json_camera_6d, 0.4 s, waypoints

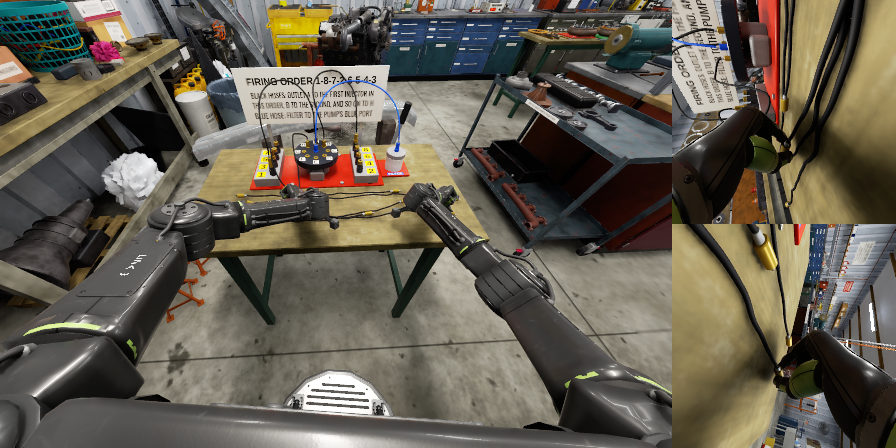R 387 -39 757, 75 54 38, 24 -76 61, 1, tips 14 35 124, 17 58 126, 6 45 63, -10 42 57, -22 41 52. L -179 -52 765, -76 35 55, -10 77 -63, 0, tips 12 -37 124, 17 -58 126, 6 -44 64, -10 -41 57, -22 -41 52. Base. Head 3 49. Camera 571, 0 -65 -76
{"right": {"position": [0.387, -0.039, 0.757], "rotation": [-0.617, 0.363, 0.698, 0.243, -0.756, 0.608], "gripper": 0.001, "thumb": [0.014, 0.035, 0.124], "index": [0.017, 0.058, 0.126], "middle": [0.006, 0.045, 0.063], "ring": [-0.010, 0.042, 0.057], "little": [-0.022, 0.041, 0.052]}, "left": {"position": [-0.179, -0.052, 0.765], "rotation": [0.643, 0.530, 0.553, -0.096, 0.773, -0.628], "gripper": 0.000, "thumb": [0.012, -0.037, 0.124], "index": [0.017, -0.058, 0.126], "middle": [0.006, -0.044, 0.064], "ring": [-0.010, -0.041, 0.057], "little": [-0.022, -0.041, 0.052]}, "base": [0.000, 0.000, 0.000], "head": [0.056, 0.861]}

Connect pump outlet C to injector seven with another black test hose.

{"right": {"position": [0.381, -0.050, 0.741], "rotation": [-0.702, 0.229, 0.674, 0.291, -0.772, 0.565], "gripper": 0.000, "thumb": [0.016, 0.050, 0.119], "index": [0.018, 0.042, 0.121], "middle": [0.006, 0.045, 0.063], "ring": [-0.010, 0.043, 0.055], "little": [-0.021, 0.041, 0.051]}, "left": {"position": [-0.186, -0.069, 0.741], "rotation": [0.737, 0.440, 0.513, -0.013, 0.769, -0.640], "gripper": 0.000, "thumb": [0.016, -0.052, 0.119], "index": [0.019, -0.041, 0.120], "middle": [0.006, -0.045, 0.062], "ring": [-0.010, -0.043, 0.055], "little": [-0.021, -0.041, 0.052]}, "base": [0.000, 0.000, 0.000], "head": [0.053, 0.861]}
